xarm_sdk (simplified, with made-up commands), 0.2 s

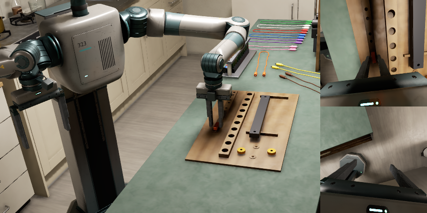R 456 -393 268, 0 0 -100, 0 -100 0, 128. L 509 262 35, 0 0 -100, 86 52 0, 29. Base. Camera 1668 -799 960, -73 50 -47, 61 78 -11
right.set_servo_cartesian([456.4, -393.1, 267.6, -179.9, 0.1, 0.0])
right.set_gripper_position(850)
left.set_servo_cartesian([508.6, 261.8, 34.7, -179.9, 0.0, 121.0])
left.set_gripper_position(191)
base.move(0.0, 0.0, 0.0)

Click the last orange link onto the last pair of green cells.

right.set_servo_cartesian([456.1, -393.0, 267.7, -180.0, 0.1, 0.0])
left.set_servo_cartesian([508.6, 261.8, 31.4, -180.0, 0.0, 121.0])
